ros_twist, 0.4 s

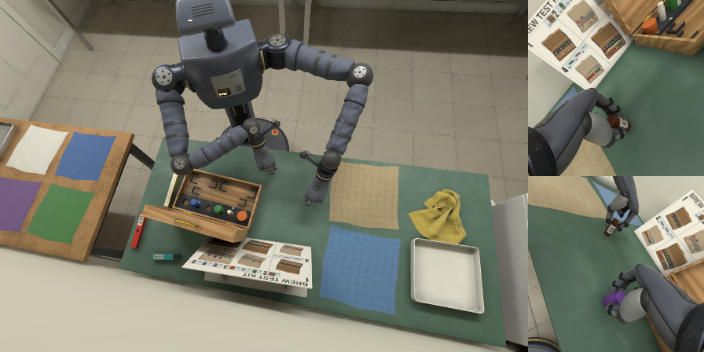R 407 79 837, -1 1 -100, 98 19 -1, 20, tips 16 28 124, 23 62 125, 7 66 125, -10 40 61, -21 40 55. L 596 211 843, 0 0 -100, -72 70 0, 16, tips 15 -29 124, 23 -59 126, 6 -61 125, -10 -43 56, -22 -42 50. Base. Camera 887 46 1960, -36 0 -93, 24 97 -10

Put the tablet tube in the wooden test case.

right_twist: {linear: {x: 0.000, y: 0.000, z: 0.012}, angular: {x: 0.00, y: 0.00, z: 0.00}}
right_gripper: {position: 0.006}
right_thumb: {thumb_x: 0.000, thumb_y: 0.000, thumb_z: 0.000}
right_index: {index_x: 0.000, index_y: 0.000, index_z: 0.000}
right_middle: {middle_x: 0.000, middle_y: 0.000, middle_z: 0.000}
right_ring: {ring_x: 0.000, ring_y: 0.000, ring_z: -0.006}
right_little: {little_x: -0.002, little_y: 0.001, little_z: -0.003}
left_twist: {linear: {x: 0.000, y: 0.000, z: 0.000}, angular: {x: 0.00, y: 0.00, z: 0.00}}
left_gripper: {position: 0.001}
left_thumb: {thumb_x: 0.000, thumb_y: 0.000, thumb_z: 0.000}
left_index: {index_x: 0.000, index_y: 0.000, index_z: 0.000}
left_middle: {middle_x: 0.000, middle_y: 0.000, middle_z: 0.000}
left_ring: {ring_x: 0.000, ring_y: 0.000, ring_z: 0.000}
left_little: {little_x: 0.000, little_y: 0.000, little_z: 0.000}
cmd_vel: {linear: {x: 0.000, y: 0.000}, angular: {z: 0.000}}
